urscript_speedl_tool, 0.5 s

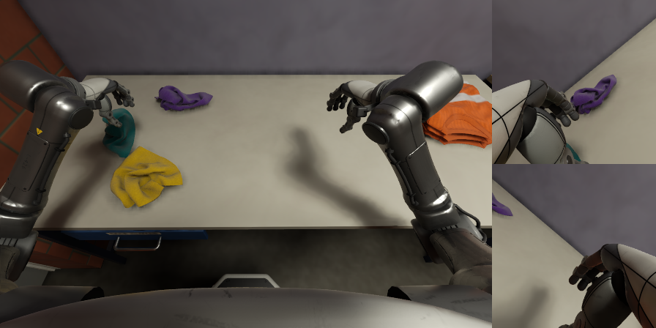R 256 395 432, -3 98 17, -15 -17 97, 59, tips 12 13 134, 25 89 135, 6 89 135, -11 89 131. L -363 416 473, 2 98 17, -10 17 -98, 60, tips 12 -13 134, 25 -89 135, 7 -89 135, -11 -89 131. Base. Head 0 55. Camera 1438, 0 82 57, 100 0 0

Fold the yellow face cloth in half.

speedl(in_tool([-0.001, 0.000, 0.000, 0.00, 0.00, 0.00]), a=5) # right
rq_move(110) # right
set_thumb([0.000, 0.000, 0.000]) # right
set_index([0.000, 0.000, 0.000]) # right
set_middle([0.000, 0.000, 0.000]) # right
set_ring([0.000, 0.000, 0.000]) # right
speedl(in_tool([0.000, 0.000, 0.000, 0.00, 0.00, 0.00]), a=5) # left
rq_move(107) # left
set_thumb([0.000, 0.000, 0.000]) # left
set_index([0.000, 0.000, 0.000]) # left
set_middle([0.000, 0.000, 0.000]) # left
set_ring([0.000, 0.000, 0.000]) # left
set_base([-0.009, 0.081, 0.010])
set_head([0.00, 0.00])
